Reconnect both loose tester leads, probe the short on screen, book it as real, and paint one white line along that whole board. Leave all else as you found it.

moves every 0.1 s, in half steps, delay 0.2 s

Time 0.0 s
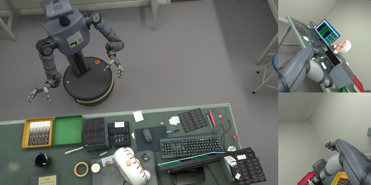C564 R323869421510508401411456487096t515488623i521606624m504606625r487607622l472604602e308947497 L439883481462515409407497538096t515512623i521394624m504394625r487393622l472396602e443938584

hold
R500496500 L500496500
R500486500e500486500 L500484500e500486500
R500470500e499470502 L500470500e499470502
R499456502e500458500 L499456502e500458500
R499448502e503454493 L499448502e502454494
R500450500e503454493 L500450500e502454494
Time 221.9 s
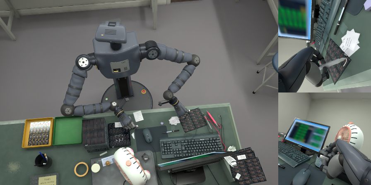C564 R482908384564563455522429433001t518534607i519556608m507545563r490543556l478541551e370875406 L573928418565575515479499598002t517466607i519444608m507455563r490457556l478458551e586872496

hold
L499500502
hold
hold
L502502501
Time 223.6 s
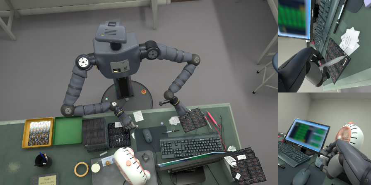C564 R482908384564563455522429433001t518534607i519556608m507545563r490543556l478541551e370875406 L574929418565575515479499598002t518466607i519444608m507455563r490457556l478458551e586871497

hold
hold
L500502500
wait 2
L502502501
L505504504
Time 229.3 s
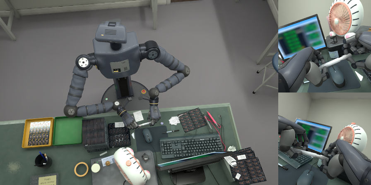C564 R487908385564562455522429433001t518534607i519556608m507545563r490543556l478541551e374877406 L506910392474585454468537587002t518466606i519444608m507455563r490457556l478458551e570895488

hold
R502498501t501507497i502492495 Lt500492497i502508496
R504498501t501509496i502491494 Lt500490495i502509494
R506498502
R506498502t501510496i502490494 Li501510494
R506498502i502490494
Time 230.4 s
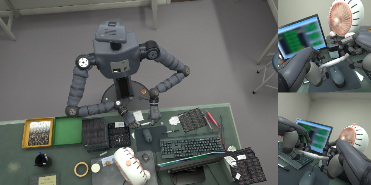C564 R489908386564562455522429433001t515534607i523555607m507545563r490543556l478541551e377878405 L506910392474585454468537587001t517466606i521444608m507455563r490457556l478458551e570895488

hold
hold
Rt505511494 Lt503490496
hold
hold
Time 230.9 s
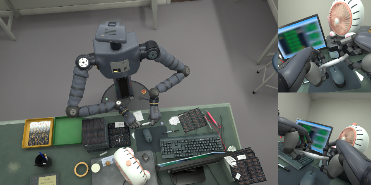C564 R490908386564562455521429432001t516534607i523555607m507545563r490543556l478541551e377878405 L506910392474585454468537587001t516466606i521444608m507455563r490457556l478458551e571894488

R502502501t505510495 Lt503492496i499509494
R499502502i497492495 Lt503492497i499509495
R497502500t504509495 Li500508495
R497502500t503508496i498493496e500494497 Lt503493497i502508496
Ri501495497
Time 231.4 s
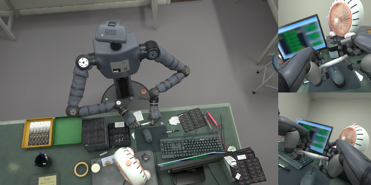C564 R490908386564562455522429433002t518533607i520555608m507545563r490543556l478541551e377878405 L506910392474585454468537587001t517466606i518444608m507455563r490457556l478458551e570895488

Rt501507497 Li501507496
hold
hold
R502500501
R503498503
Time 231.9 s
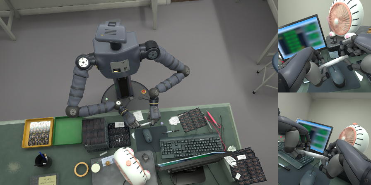C564 R490908386564563455522429433001t519534607i519556608m507545563r490543556l478541551e377878405 L505910392474585454468537587001t517466606i518444608m507455563r490457556l478458551e570895488

R503498503
R504500501
R504500501
R504500501
R503500503t501507497i501493496
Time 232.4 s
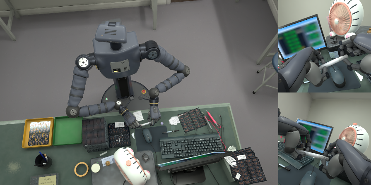C564 R490908386564563455522429433001t519534607i519556608m507545563r490543556l478541551e378878405 L506910392474585454468537587001t517466606i518444608m507455563r490457556l478458551e570894488

hold
hold
hold
Rt502510495i502490494 Lt502490495i502510494
R503500503t502511495 Lt502489495
Ri502489494 L496500499i502511494
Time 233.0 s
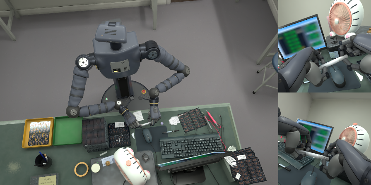C564 R491908386564562455522429433001t518534607i518556608m507545563r490543556l478541551e378878405 L506910392474585454468537587001t517466606i518444608m507455563r490457556l478458551e571894488

R503500503
R504500501 Lt503489495
L494500501i502511493
hold
hold
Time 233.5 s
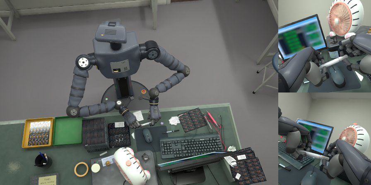C564 R491908386564563455522429433001t517534607i518556608m507545563r490543556l478541551e378878405 L506910391474585454468537587001t517466606i518444609m507455563r490457556l478458551e570895488

Rt503515492i503486491 Lt503485493i503514491
R505500504t503516491i503485490 Lt503484492i503515490
L493498499
Rt504516491 Li503516489
R506500502
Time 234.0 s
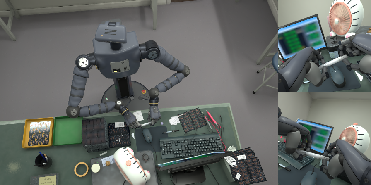C564 R491908386564563455522429433001t517535606i519556608m507545563r490543556l478541551e378878405 L506910392474585454468537587001t517465606i519444609m507455563r490457556l478458551e570895488

Ri503484489 L491500498
hold
hold
hold
R506500505t504518490i504482488 Lt505482490i504518487
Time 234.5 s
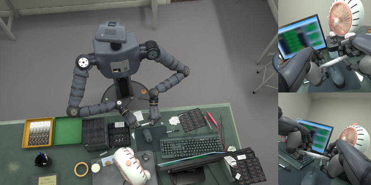C564 R491908386564562455522429433001t517535606i518556608m507545563r490543556l478541551e379878405 L505910391474585454468537587001t517465606i519444609m507455563r490457556l478458551e570895488

Rt504519489
R507500503i504482487
hold
R509500505 L490498500
hold
hold
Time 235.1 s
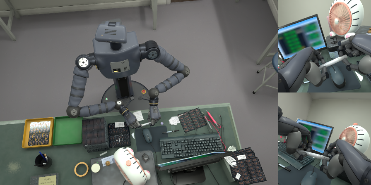C564 R491908386564562455522429433001t517535606i518556608m507545563r490543556l478541551e379878405 L505910391474585454468537587001t516465606i518444608m507455563r490457556l478458551e570895488

hold
R505500504t506518490i504483488 L494500501t505483491i504517488
R502500504t505516491i503484489 L496500502t505485492i504516489
R500500503t505515492i503485490 L497500500t504486493i503515490
R499500502t505514493i503486491 L499500502t504487494i503514491
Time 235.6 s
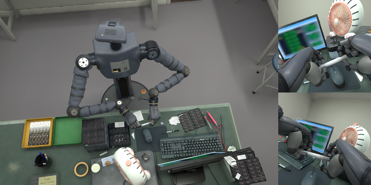C564 R491908386564563455522429433001t516535606i519556608m507545563r490543556l478541551e379878405 L505910391474585454468537587001t517465606i518444608m507455563r490457556l478458551e570895488

L500500500
R499500502t504513493 L500500500
Ri503487492 Lt503488494i503513491
hold
hold
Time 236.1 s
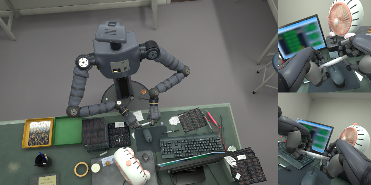C564 R491908386564563455522429433001t517534607i519556608m507545563r490543556l478541551e378878405 L505910392473585454468537587001t518465606i519444608m507455563r490457556l478458551e570895488

Rt502507497i501493496 Lt503490496i503511493
Rt500499500i500499500 Lt502491497i502510494
Rt500498500i500501500 Lt502492497i502509494
Rt500497501i500503500 L500500500
Rt500496500i499504499 Lt503493497i502508495
hold
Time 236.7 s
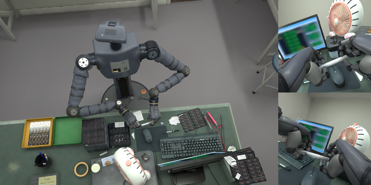C564 R491908386564563455522429433002t517533607i518556609m507545563r490543556l478541551e378878405 L505910392474585454468537587001t518466607i518444608m507455563r490457556l478458551e570895488

Rt500500499i500502500 Lt502493497
hold
Lt501494498
R504500501i499502500m500499503r500499502l500499501
R509500502m500499507r500496504l501497503
